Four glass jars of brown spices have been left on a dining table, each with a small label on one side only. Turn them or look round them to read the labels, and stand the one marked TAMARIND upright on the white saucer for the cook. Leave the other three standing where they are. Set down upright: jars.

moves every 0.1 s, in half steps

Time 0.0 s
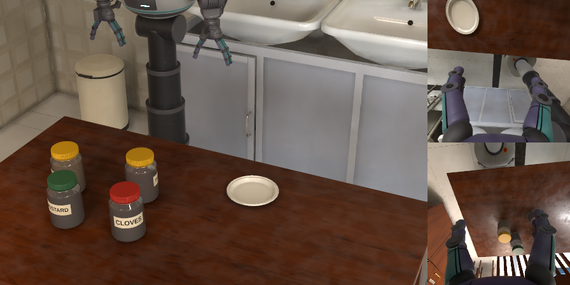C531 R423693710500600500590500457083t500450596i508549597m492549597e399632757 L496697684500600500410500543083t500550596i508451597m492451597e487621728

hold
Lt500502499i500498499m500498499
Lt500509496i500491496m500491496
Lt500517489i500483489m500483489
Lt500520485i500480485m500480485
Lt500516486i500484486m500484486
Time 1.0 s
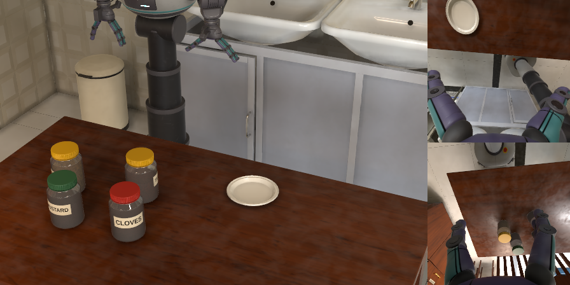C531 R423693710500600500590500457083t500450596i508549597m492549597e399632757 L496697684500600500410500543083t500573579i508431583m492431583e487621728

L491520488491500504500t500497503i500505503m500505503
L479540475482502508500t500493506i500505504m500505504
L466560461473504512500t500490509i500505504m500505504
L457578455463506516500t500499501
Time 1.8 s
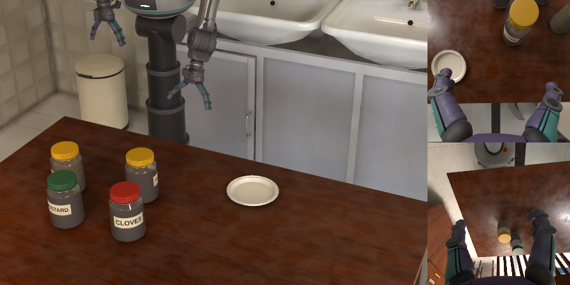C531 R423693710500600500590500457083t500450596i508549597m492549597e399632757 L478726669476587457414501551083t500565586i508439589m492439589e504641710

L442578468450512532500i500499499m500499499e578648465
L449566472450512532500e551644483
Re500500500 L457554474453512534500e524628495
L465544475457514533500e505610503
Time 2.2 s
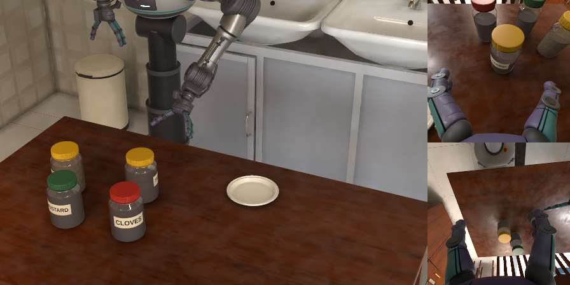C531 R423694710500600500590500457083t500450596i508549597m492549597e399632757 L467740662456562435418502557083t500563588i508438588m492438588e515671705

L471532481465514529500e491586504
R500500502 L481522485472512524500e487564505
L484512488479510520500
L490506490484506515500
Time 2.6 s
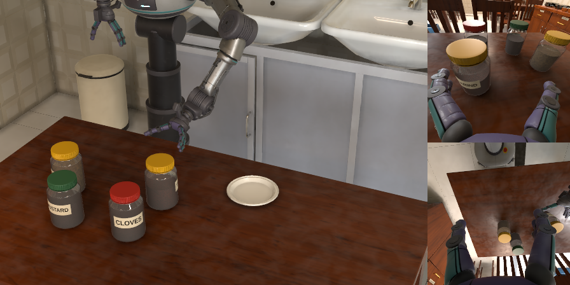C531 R423693710500600500590500457083t500450596i508549597m492549597e399632757 L461746657439532427424500564083t500563588i508438588m492438588e513686706

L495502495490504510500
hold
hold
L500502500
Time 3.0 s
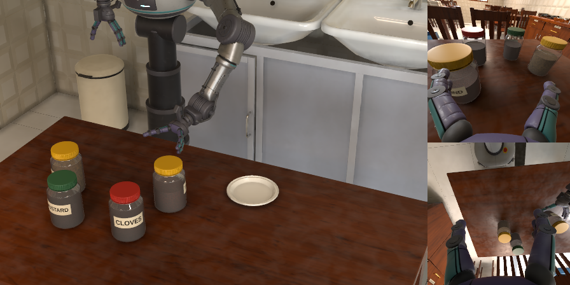C531 R423693710500600500590500457083t500450596i508549597m492549597e399632757 L461746657436526427425500566083t500563588i508438588m492438588e512688706

R500508500e500508500 L500510500e500510500
R500524500e500524500 L500524500e500524500
R500536500e500538500 L500536500e500536500
R500540500e500542500 L500538500e502540500
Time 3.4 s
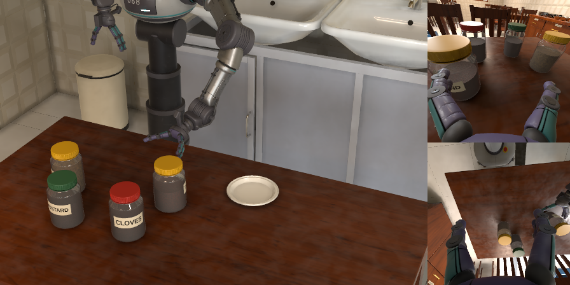C531 R423698710500600500590500457083t500450596i508549597m492549597e399637757 L461751657436526427425500566083t500563588i508438588m492438588e511693706

R500532502e500534500 L500532500e502534500
R500518502e500518502 L500518500e500518500
hold
R500500500
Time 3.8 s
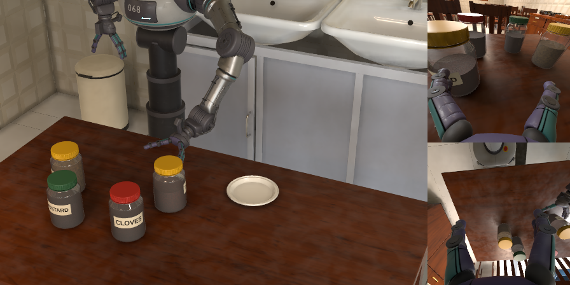C531 R423703710500600500590500457083t500450596i508549597m492549597e399642757 L461756657436526427425500566083t500563588i508438588m492438588e512698706

hold
hold
L522496501500496500500
L544494498500490500500
L555496482500486500500
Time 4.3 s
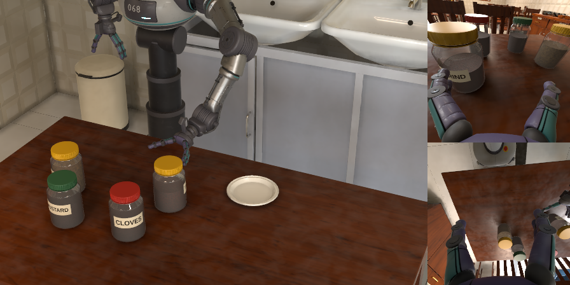C531 R423703710500600500590500457083t500450596i508549597m492549597e399641757 L464755656438526426423500564083t500563588i508438588m492438588e514697707

L557498468500486500500
L549500466500486500500
L542500471500488500500
L524500483
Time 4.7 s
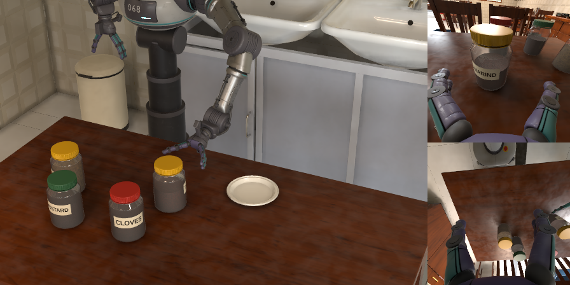C531 R423703710500600500590500457083t500450596i508549597m492549597e399641757 L475755650446526420417500556083t500563588i508438588m492438588e517697708

L507500495500498500500
hold
hold
L491504486t500497502i500503502m500503502
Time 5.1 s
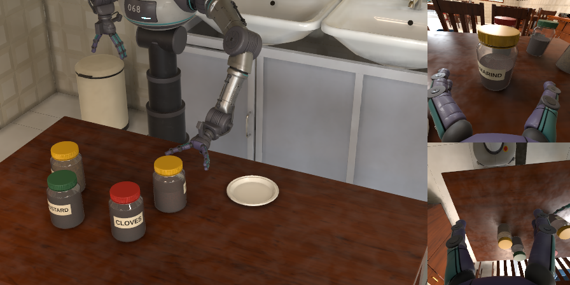C531 R423703710500600500590500457083t500450596i508549597m492549597e399641757 L477755649448526419416500554083t500563588i508438588m492438588e517697708

L482508471t500495503i500504503m500504503
L474512459i500504503m500504503
L471514454t500495503i500504503m500504503
L475514457t500496503i500504503m500504503
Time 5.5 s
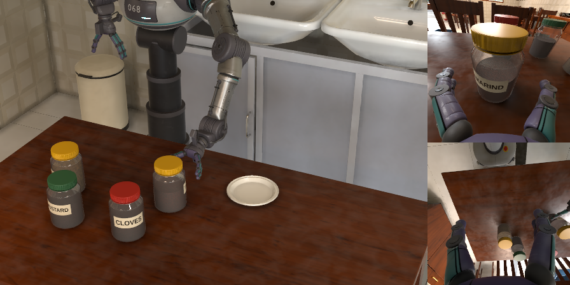C531 R423703710500600500590500457083t500450596i508549597m492549597e399641757 L472758640447526419416500554083t500558591i508442591m492442591e507702707

L479512464t500500501i500499500m500499500
L484510472t500491504i500507503m500507503
L486506478t500499501i500501501m500501501
L492500488t500499500i500502501m500502501
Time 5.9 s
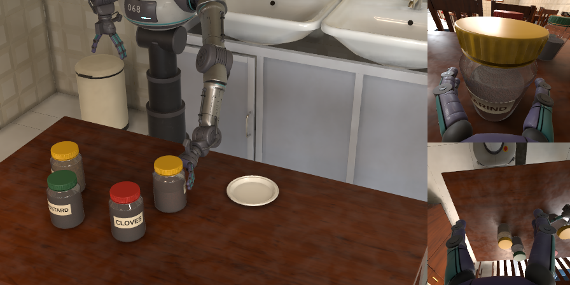C531 R423703710500600500590500457083t500450596i508549597m492549597e399641757 L468760634447526419416500554083t500552594i508446594m492446594e496711709

hold
hold
L500500500
hold
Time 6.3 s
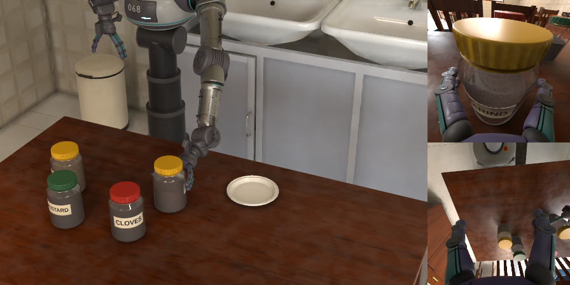C531 R423703710500600500590500457083t500450596i508549597m492549597e399641757 L468760633448526419416500554083t500555593i508446594m492446594e495712710

hold
Lt500499501i500501501m500501501
Lt500496503i500504503m500504503
hold
Lt500495502i500506502m500506502
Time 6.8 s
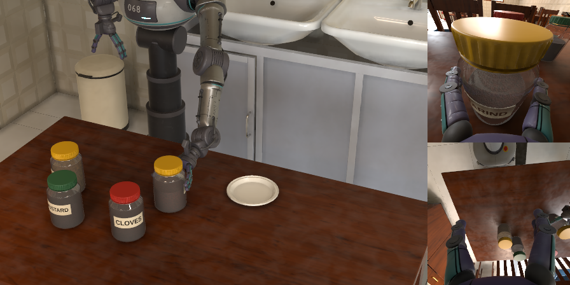C531 R423703710500600500590500457083t500450596i508549597m492549597e399641757 L468760633448526419416500554083t500552595i508448596m492448596e494713710

Lt500495501i500508501m500508501
hold
Li500503500m500505500
Lt500498500i500499500m500499500
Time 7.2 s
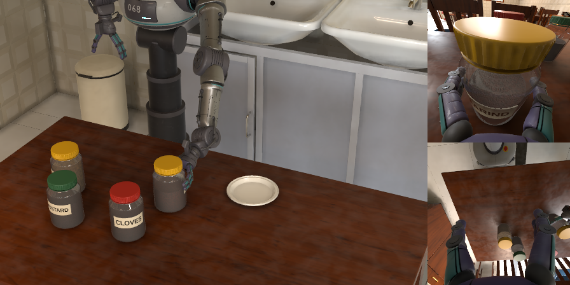C531 R423703710500600500590500457083t500450596i508549597m492549597e399641757 L468760633448526419416500554082t500547596i508453596m492454596e494713710

Lt500496500
Lt500495500m500499501
hold
Lt500487503i500513503m500513503
Lt500472502i500525504m500525503
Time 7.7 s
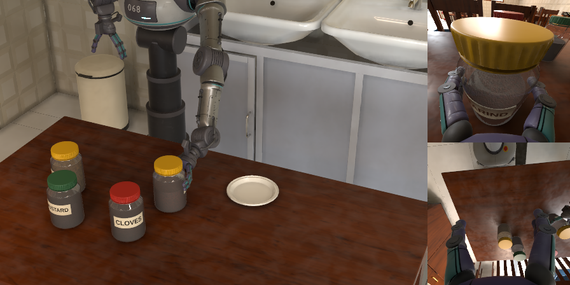C531 R423703710500600500590500457083t500450596i508549597m492549597e399641757 L468760633448526419416500554080t500544596i508453596m492453597e494713710

Lt500460497i500534502m500534501
Li500532501
Lt500460495
hold
Lm500532500
hold
L500498500
L505488497
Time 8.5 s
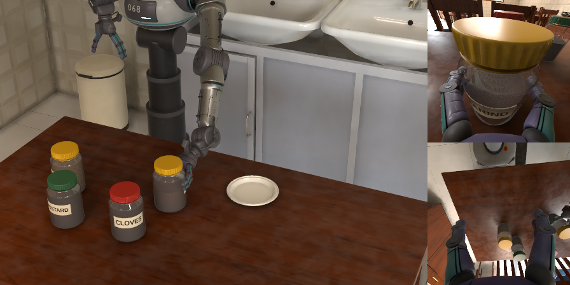C531 R423703710500600500590500457083t500450596i508549597m492549597e399641757 L468760633447526419416500554077t500543597i508455597m492455597e495712710

L512474494500498500500
L527460490
L543452489500498500500
L565452492500494500500
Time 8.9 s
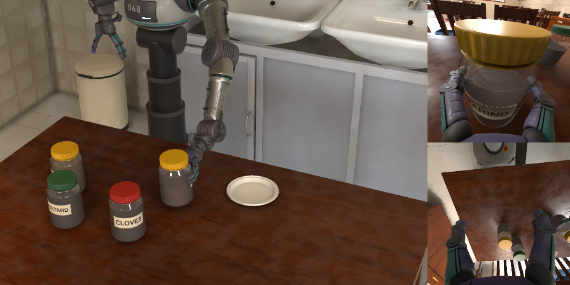C531 R423703710500600500590500457083t500450596i508549597m492549597e399641757 L474753631449526418415500553077t500543597i508455597m492455597e503703706

L584458499500492500500
L594472511500490500500
L596488522500486500500e568480518
L593502532498482500500e566490527
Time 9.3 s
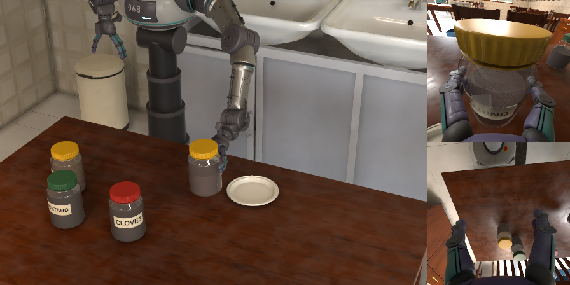C531 R423703710500600500590500457083t500450596i508549597m492549597e399642757 L494747633456526414411500546077t500543597i508455597m492455597e517695708

L591510539498480500500
L585514542500480500500
L575516542500480500500
L560514534500480500500
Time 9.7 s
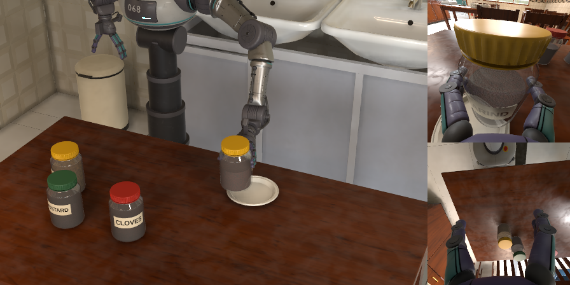C531 R423703710500600500590500457083t500450596i508549597m492549597e399642757 L511750641468526409406500534077t500543597i508455597m492455597e528694714

L548512525500484500500
L533514516500488500500
L521516509500492500500
L509508504500496500500
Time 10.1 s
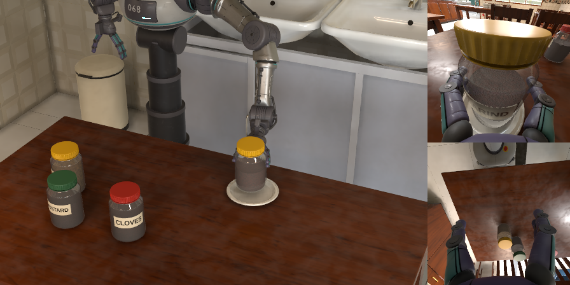C531 R423703710500600500590500457083t500450596i508549597m492549597e399642757 L521754646479526406403500522077t500543597i508455597m492455597e530695715

hold
hold
L500498500
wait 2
Lt500461496i500531501m500534500
L500502502
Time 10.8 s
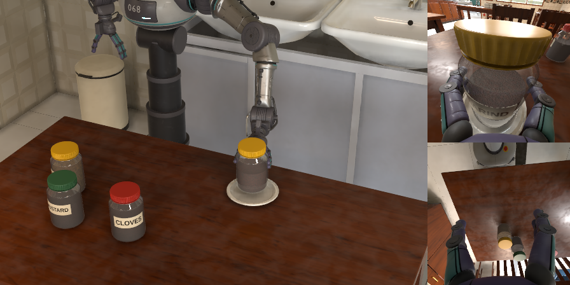C531 R423703710500600500590500457083t500450596i508549597m492549597e399642757 L521754646479526406402500522077t500543597i508455597m492455597e529696715

L500506502
L500508500
L500508500
L500508500
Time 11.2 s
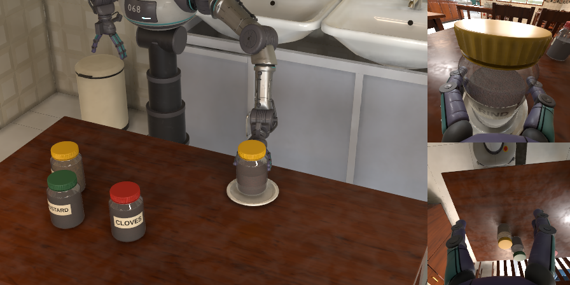C531 R423703710500600500590500457083t500450596i508549597m492549597e399642757 L521756646479526406402500522077t500543597i508455597m492455597e528697715

L500508502
L500508502
L500508500
L500508500
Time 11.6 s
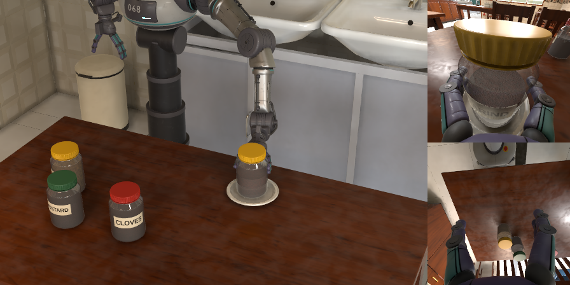C531 R423703710500600500590500457083t500450596i508549597m492549597e399642757 L521759646479526406402500522077t500543597i508455597m492455597e526700714

L500508502
L500510502
L500498500500500500500
hold
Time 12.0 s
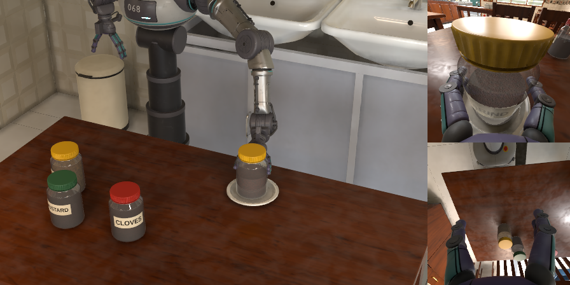C531 R423703711500600500590500457083t500450596i508549597m492549597e399642757 L521759646479526406402500522077t500543597i508455597m492455597e526700714

hold
hold
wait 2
L500500502t500476501i500518503m500521503
Lt500496501i500503501m500503501
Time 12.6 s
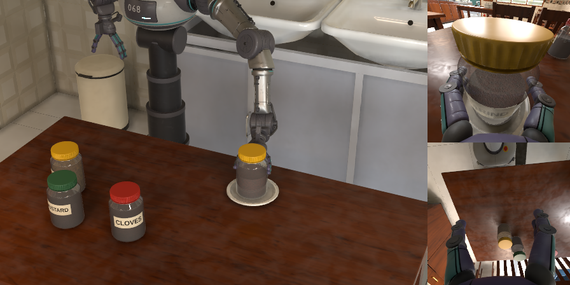C531 R423703710500600500590500457083t500450596i508549597m492549597e399642757 L521759646479526406402500522077t500543597i508455597m492455597e526700714

L501498504t500501500i500499500m500499500
hold
Lt500501500i500500501m500499500
L501498504i500500501
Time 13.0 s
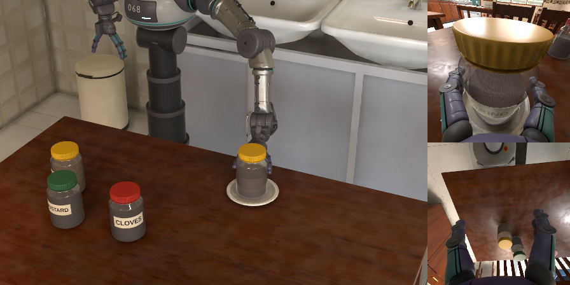C531 R423703710500600500590500457083t500450596i508549597m492549597e399642757 L521759646479526406402500522082t500546596i508452597m492453597e526700715

Lt500503500i500497499m500496499
L501498504t500508498i500493497m500493497
L501496513t500510496i500490494m500490495
L505492524t500511494i500488493m500489493
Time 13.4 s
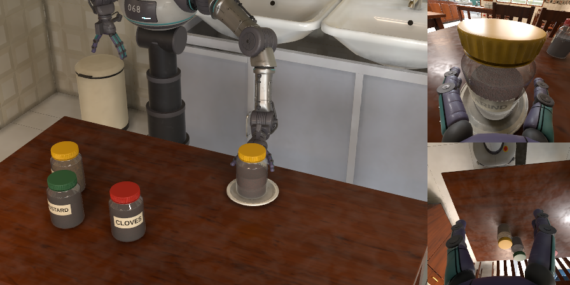C531 R423703710500600500590500457083t500450596i508549597m492549597e399642757 L522758648479526406402500522083t500554594i508446594m492445594e528699715

L508486539i500492495m500492495
L511482550m500496498
L515474561i500500499m500499500
L515468567i500501500
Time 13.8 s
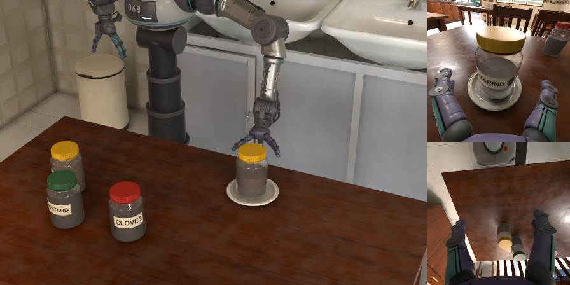C531 R423703710500600500590500457083t500450596i508549597m492549597e399642757 L525754660479526406402500521083t500560590i508440590m492440590e536692721

L512468562
L510472554m500501500
L508476545
L506478534
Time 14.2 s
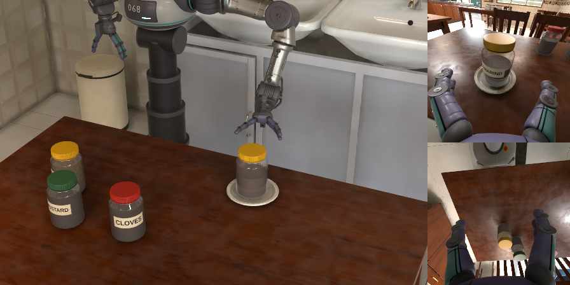C531 R423703710500600500590500457083t500450596i508549597m492549597e399642757 L527748671479526406402500521083t500560590i508441590m492441591e546687732

L504486519
hold
hold
hold
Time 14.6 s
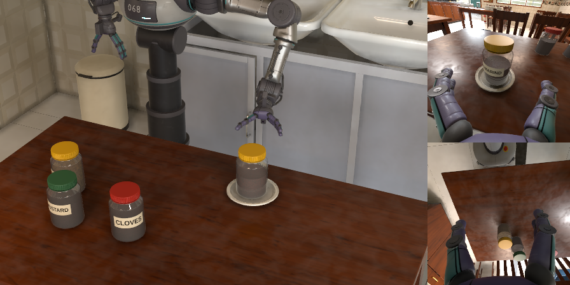C531 R423703710500600500590500457083t500450596i508549597m492549597e399642757 L527747673479526406402500522083t500560590i508441590m492441591e548686736

hold
hold
hold
hold
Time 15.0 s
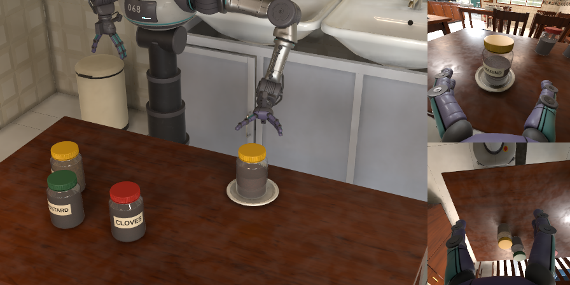C531 R423703710500600500590500457083t500450596i508549597m492549597e399642757 L527747673479526406402500522083t500560590i508441590m492441591e548686736

hold
